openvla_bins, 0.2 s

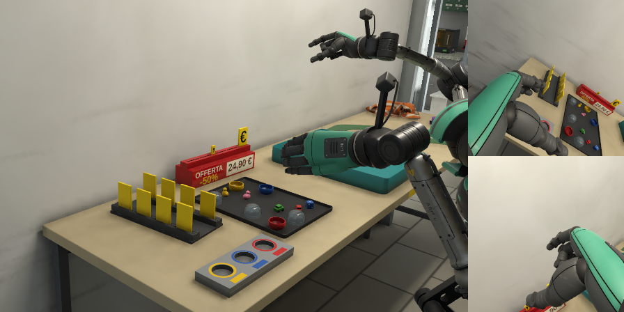R 233 -305 1488, -90 31 30, 6 -61 79, 56, tips 15 -2 124, 15 94 125, 6 44 74, -10 40 66, -22 39 60. L 160 -12 967, 4 12 99, 100 2 -5, 96, tips 15 12 123, 21 -106 124, 4 -106 125, -13 -107 122, -28 -104 102. Base. Camera 1480, 5 -95 -32

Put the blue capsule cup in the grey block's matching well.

123 155 139 126 123 115 114 128 134 128 128 127 128 128 128 128 128 128 128 128 128 128 128 128 128 128 128 128 255 128 128 128 128 128 128 128 128 128 128 128 128 128 128 128 128 128 128
